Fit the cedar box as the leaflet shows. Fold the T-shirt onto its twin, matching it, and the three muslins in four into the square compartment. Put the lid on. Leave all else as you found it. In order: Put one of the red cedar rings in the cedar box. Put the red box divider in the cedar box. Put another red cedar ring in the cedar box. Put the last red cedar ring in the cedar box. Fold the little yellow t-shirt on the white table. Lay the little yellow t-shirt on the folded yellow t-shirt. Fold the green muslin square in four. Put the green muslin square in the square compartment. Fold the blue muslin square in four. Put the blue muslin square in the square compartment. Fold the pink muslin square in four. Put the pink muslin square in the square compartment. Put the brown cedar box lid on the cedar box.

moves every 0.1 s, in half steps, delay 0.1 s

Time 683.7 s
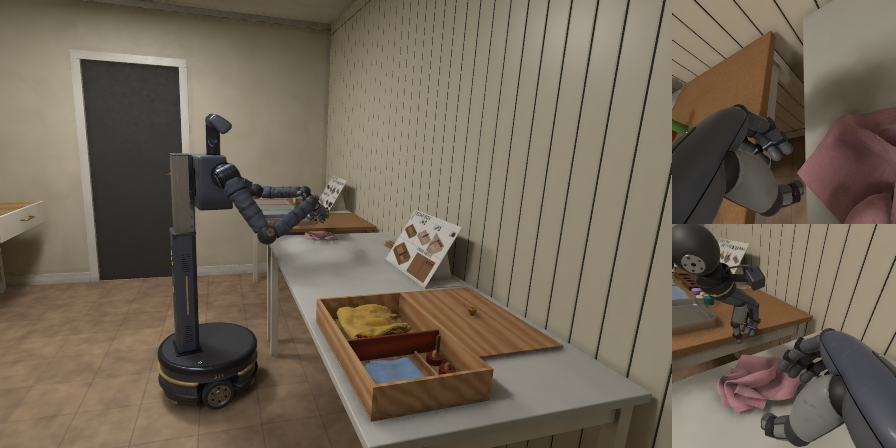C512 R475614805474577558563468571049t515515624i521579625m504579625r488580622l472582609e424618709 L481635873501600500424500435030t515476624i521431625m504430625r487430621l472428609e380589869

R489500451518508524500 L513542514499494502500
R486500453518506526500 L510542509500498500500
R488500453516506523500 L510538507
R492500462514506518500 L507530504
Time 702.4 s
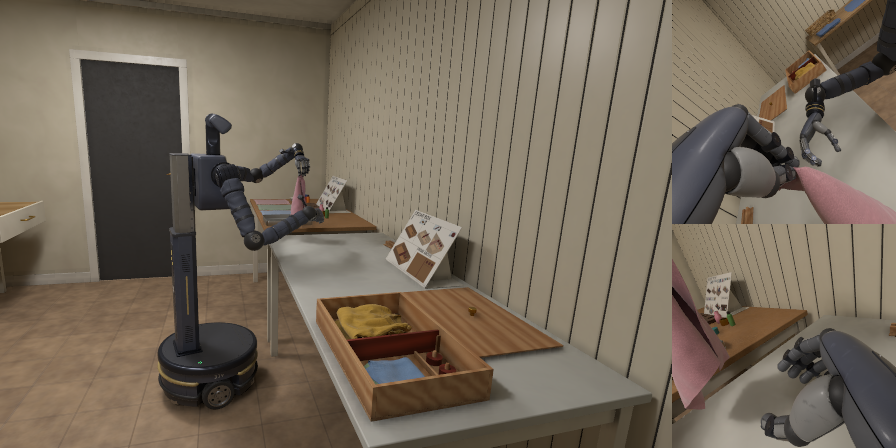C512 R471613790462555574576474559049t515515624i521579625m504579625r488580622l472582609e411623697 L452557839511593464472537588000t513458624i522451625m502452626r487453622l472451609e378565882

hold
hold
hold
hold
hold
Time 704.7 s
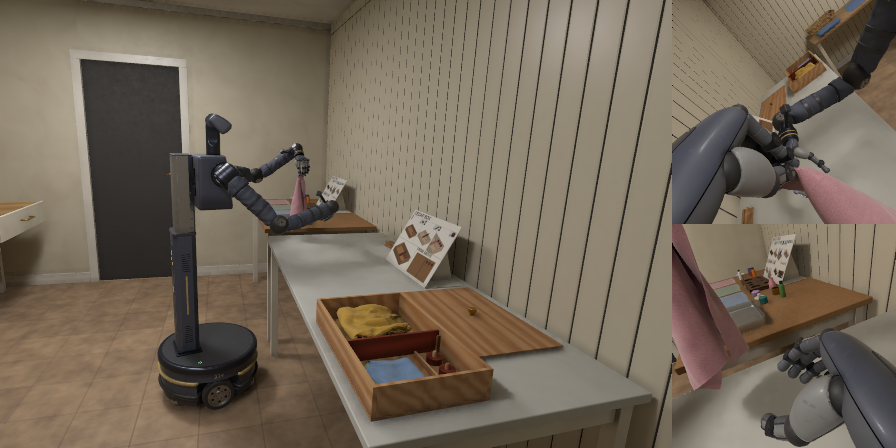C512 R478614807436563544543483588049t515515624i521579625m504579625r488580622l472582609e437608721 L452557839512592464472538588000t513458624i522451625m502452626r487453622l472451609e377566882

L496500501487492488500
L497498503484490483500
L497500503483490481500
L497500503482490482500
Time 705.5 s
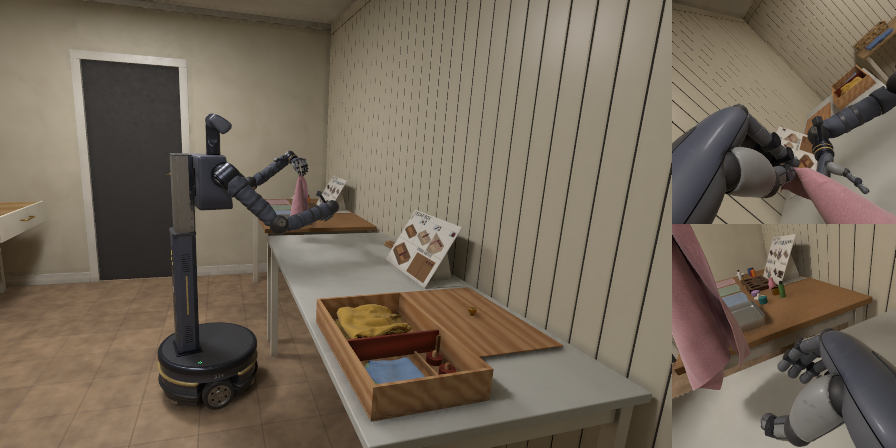C512 R478614807436563544543483588049t515515624i521579625m504579625r488580622l472582609e437608721 L452556840540575448473564572000t513458624i522450625m502452626r487453622l472451609e365583885

L498502501482490482500
L499502502482490482500
L498502499482490482500
L498502499483490481500
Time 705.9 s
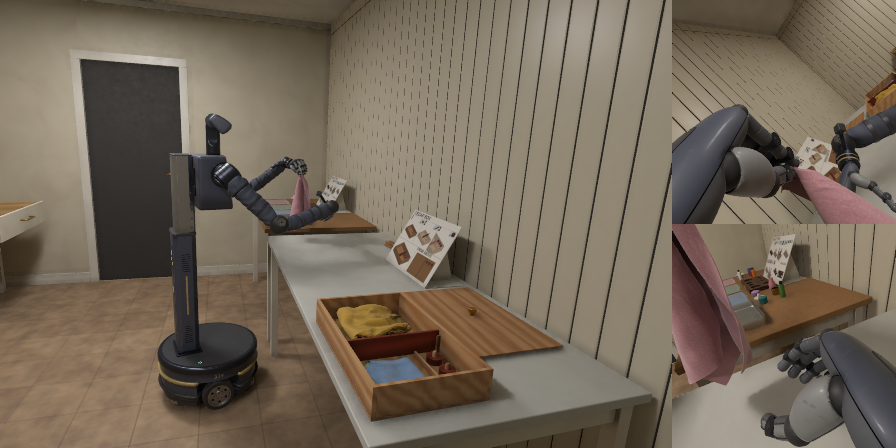C512 R478614807436563544543483588049t515515624i521579625m504579625r488580622l472582609e437608721 L452556840554561442477577560000t513458624i522450625m502452626r487453622l472451609e360593883

L498502499483490481500
L500502500482490482500
L500502500485492485500
L500502500490494491500
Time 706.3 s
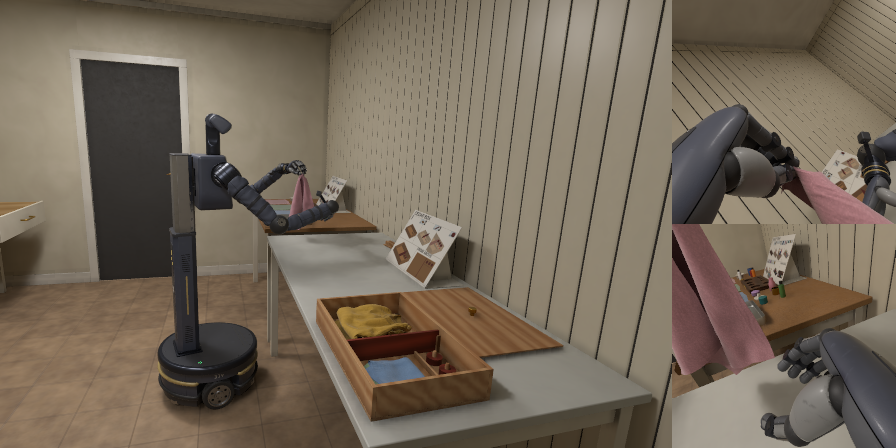C512 R478614807436563544543483588049t515515624i521579625m504579625r488580622l472582609e437608721 L452556840566545440484586548000t514458624i522450625m502452626r487453622l472451609e357603878

hold
hold
hold
hold
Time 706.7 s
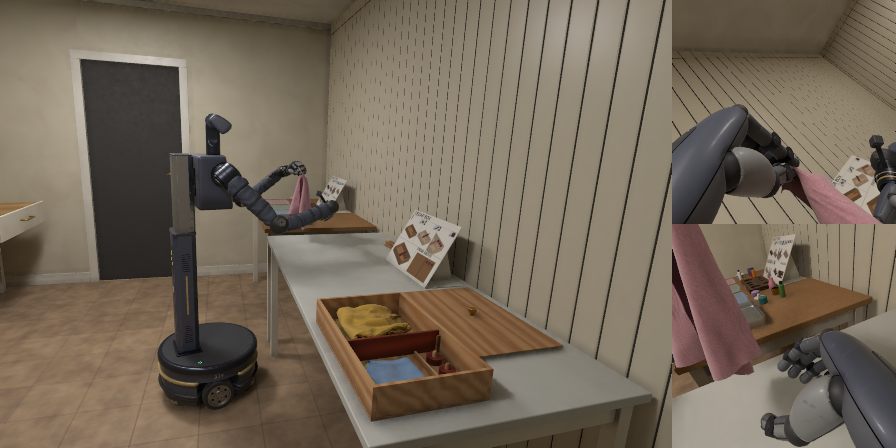C512 R478614807436563544543483588049t515515624i521579625m504579625r488580622l472582609e437608721 L452556840568542440486588545000t514458624i522450626m502452626r487453622l472451609e356604877

hold
hold
hold
hold
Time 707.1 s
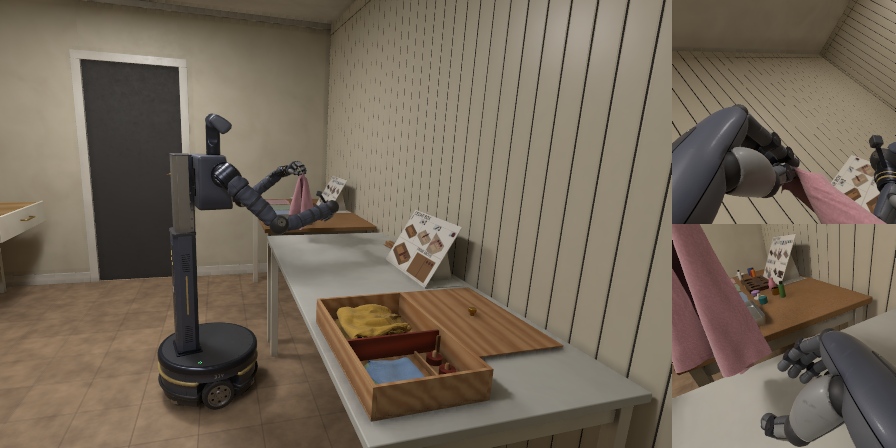C512 R478614807436563544543483588049t515515624i521579625m504579625r488580622l472582609e437608721 L452556840568542440486588545000t514458624i522450626m502452626r487453622l472451609e356604877

hold
hold
hold
hold
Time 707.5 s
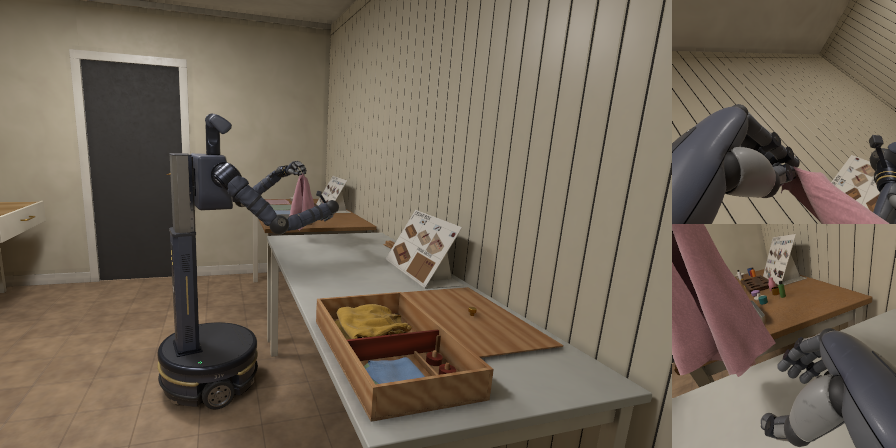C512 R478614807436563544543483588049t515515624i521579625m504579625r488580622l472582609e437608721 L453556840568542440486588545000t514458624i522450626m502452626r487453622l472451609e356604877

hold
hold
hold
hold
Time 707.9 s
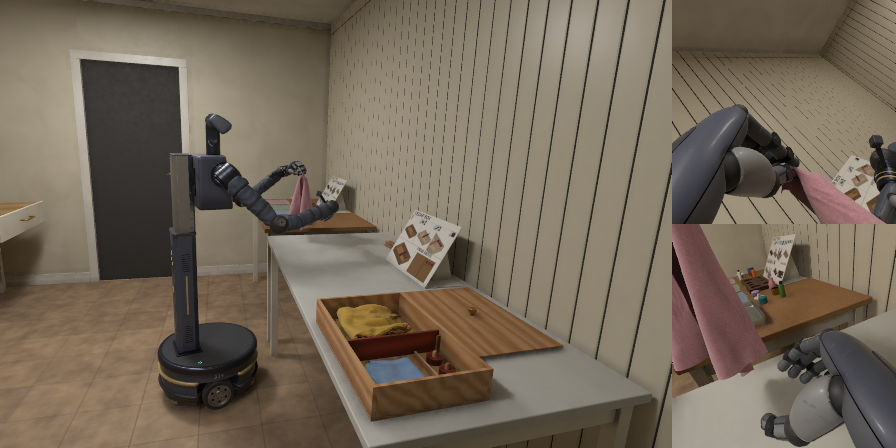C512 R478614807436563544543483588049t515515624i521579625m504579625r488580622l472582609e437608721 L452556840568542440485588545000t514458624i522450626m502452626r487453622l472451609e356604877

hold
hold
hold
hold
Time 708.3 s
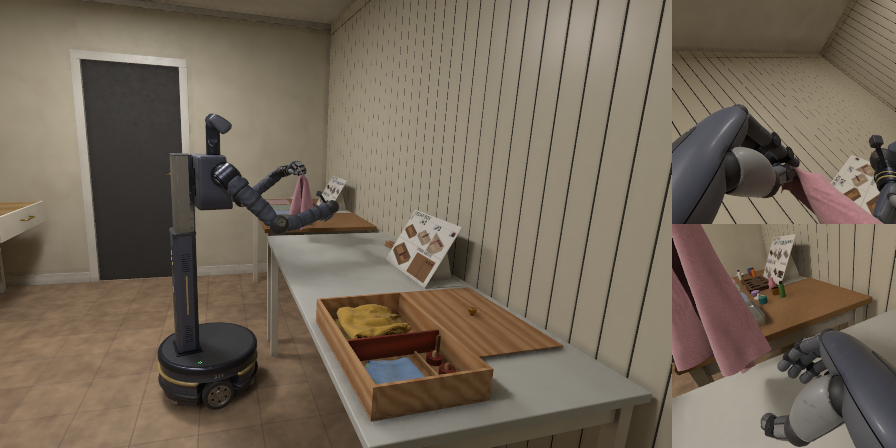C512 R478614807436563544543483588049t515515624i521579625m504579625r488580622l472582609e437608721 L452556840568542440485588545000t514458624i522450626m502452626r487453622l472451609e356604877

hold
hold
hold
hold
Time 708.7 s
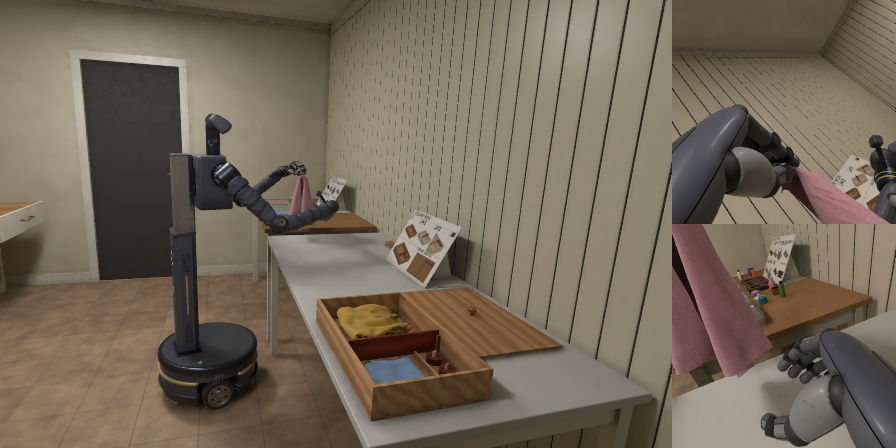C512 R478614807436563544543483588049t515515624i521579625m504579625r488580622l472582609e437608721 L452556840568542440485588545000t514458624i522450626m502452626r487453622l472451609e356604877

hold
hold
hold
hold
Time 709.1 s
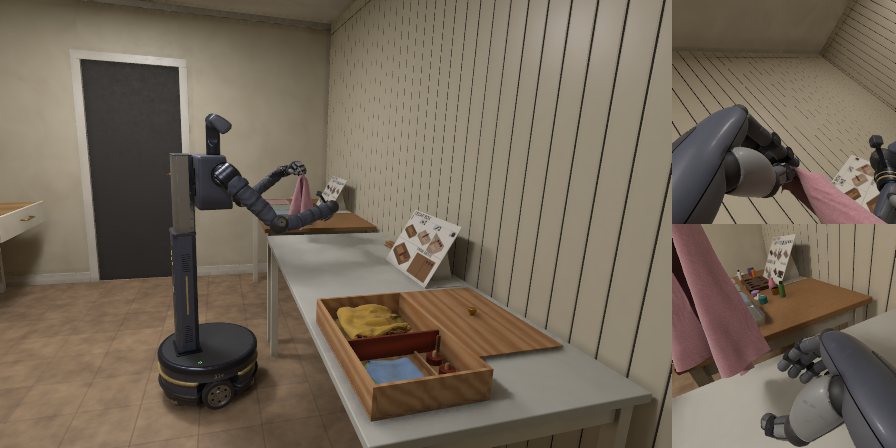C512 R478614807436563544543483588049t515515624i521579625m504579625r488580622l472582609e437608721 L452556840568542440485588545000t514458624i522450626m502452626r487453622l472451609e356604877

hold
hold
hold
hold
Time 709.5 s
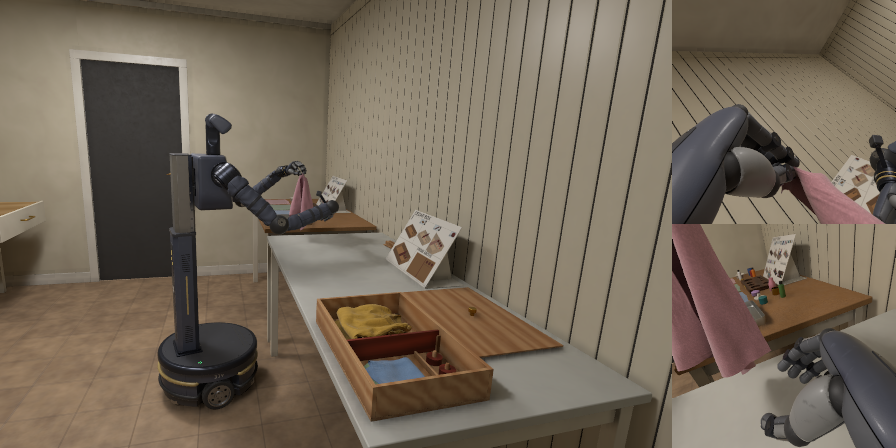C512 R478614807436563544543483588049t515515624i521579625m504579625r488580622l472582609e437608721 L452556840568542440485588545000t514458624i522450626m502452626r487453622l472451609e356604877

hold
hold
hold
hold
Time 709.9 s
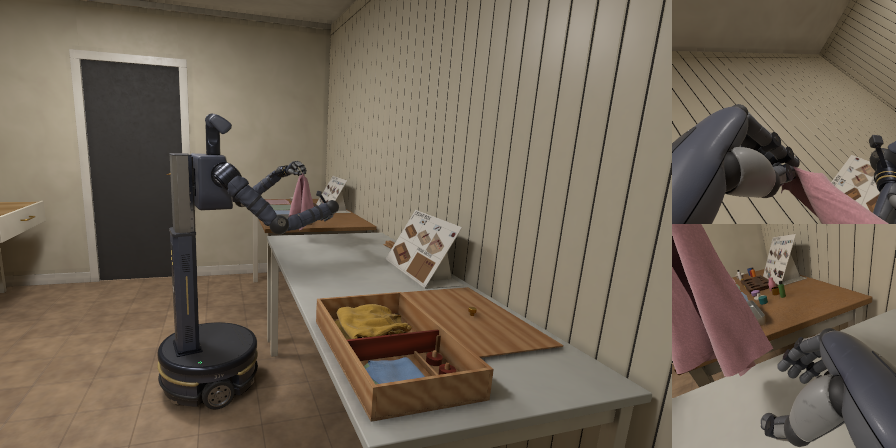C512 R478614807436563544543483588049t515515624i521579625m504579625r488580622l472582609e437608721 L452556840568542440485588545000t514458624i522450626m502452626r487453622l472451609e356604877

hold
hold
hold
hold
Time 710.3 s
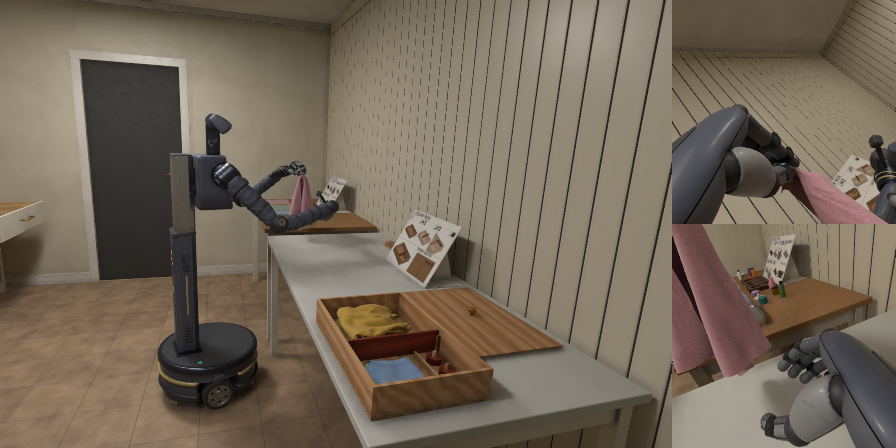C512 R478614807436563544543483588049t515515624i521579625m504579625r488580622l472582609e437608721 L452556840568542440485588545000t514458624i522450626m502452626r487453622l472451609e356604877

hold
hold
hold
hold
